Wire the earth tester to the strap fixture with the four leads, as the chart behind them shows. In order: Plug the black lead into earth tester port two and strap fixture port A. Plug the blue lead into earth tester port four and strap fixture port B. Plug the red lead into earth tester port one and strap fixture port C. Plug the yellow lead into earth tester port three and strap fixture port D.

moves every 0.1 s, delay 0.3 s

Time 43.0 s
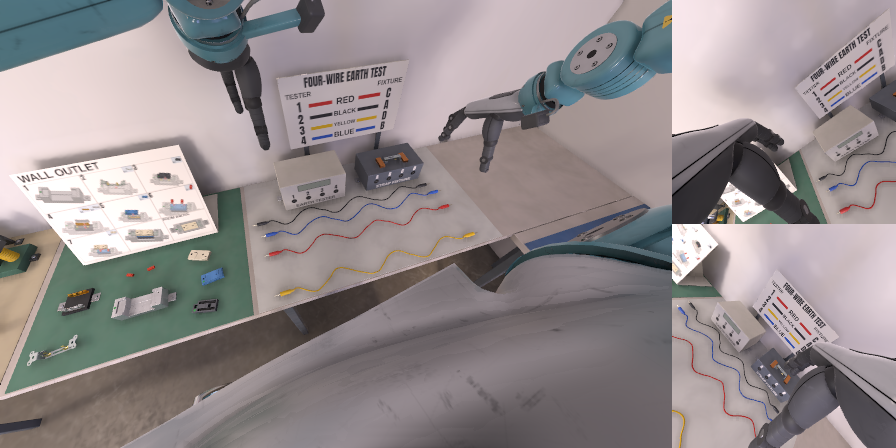C556 R570579352500600500454500589096t515488623i521606624m504606625e600480283 L468552335500600500546500411096t515512623i521394624m504394625e418515272 E473556

hold
B500497499
B502488496
B503475492
B505463488
B506453484
B506446482
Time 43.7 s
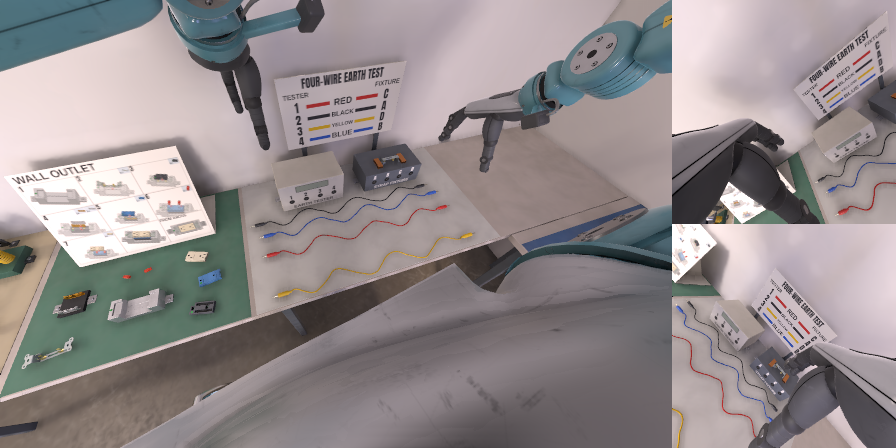C556 R570578352500600500454500589096t515488623i521606624m504606625e601480284 L468552335501600500546500411096t515512623i521394624m504394625e420515273 E473556

B506441480
B507438479
B508437479
B507439479
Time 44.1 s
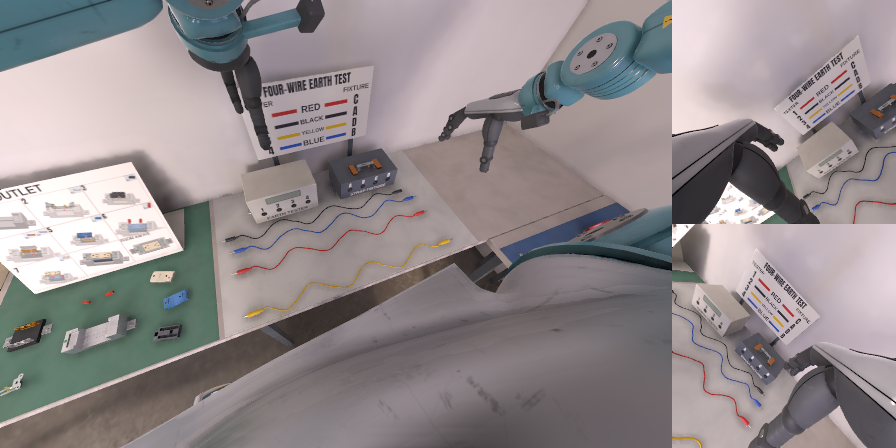C556 R570579352500600500454500589096t515488623i521606624m504606625e600480283 L468552335500600500546500411096t515512623i521394624m504394625e419515273 E473556

B506444481
B506451483
B505460486
B504470490
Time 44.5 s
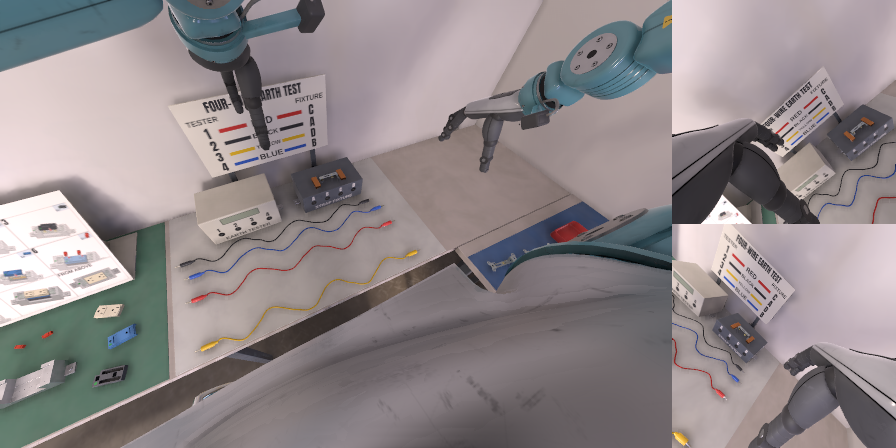C556 R570579352500600500454500589096t515488623i521606624m504606625e600480283 L468552335500600500546500411096t515512623i521394624m504394625e418515272 E473556

B502482494
hold
hold
hold
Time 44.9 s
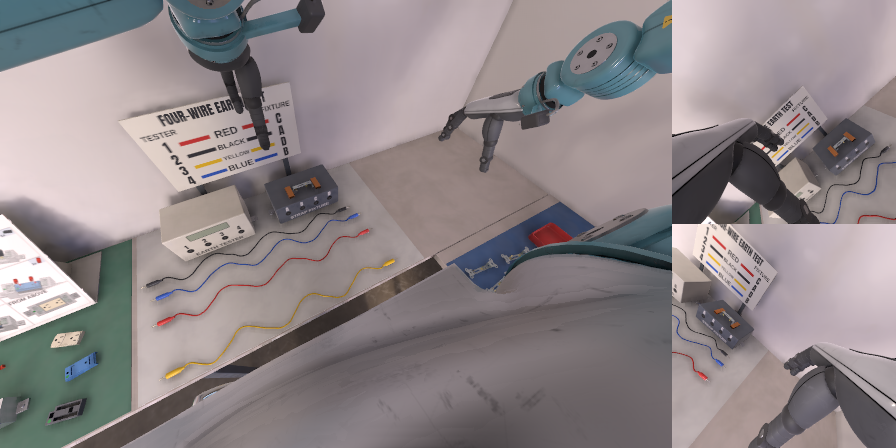C556 R570579352500600500454500589096t515488623i521606624m504606625e599480282 L468552335500600500546500411096t515512623i521394624m504394625e418515272 E473556

hold
hold
hold
hold
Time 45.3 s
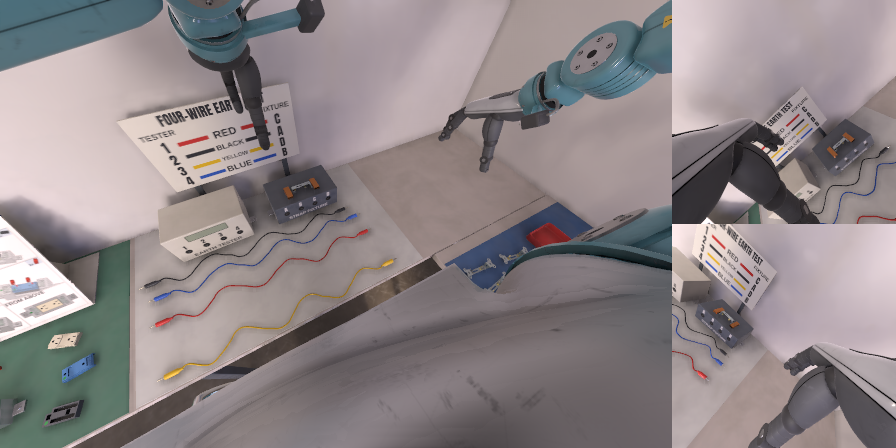C556 R570579352500600500454500589096t515488623i521606624m504606625e600480283 L468552335500600500546500411096t515512623i521394624m504394625e419515273 E473556

hold
hold
hold
hold
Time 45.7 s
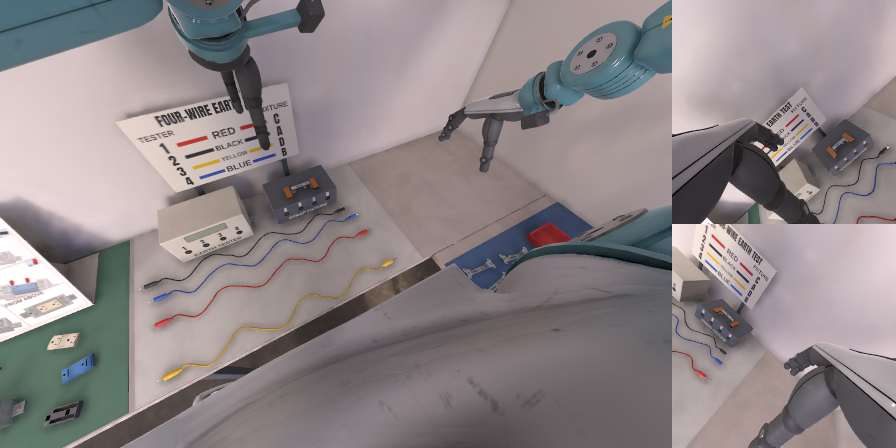C556 R570579352500600500454500589096t515488623i521606624m504606625e600480283 L468552335500600500546500411096t515512623i521394624m504394625e419515273 E473556

R500502500 L500503500e500507502
R500509500e497507502 L500509500e500523506
R500517501e495514503 L500517501e500538509
R499524501e496520504 L499524501e500545509
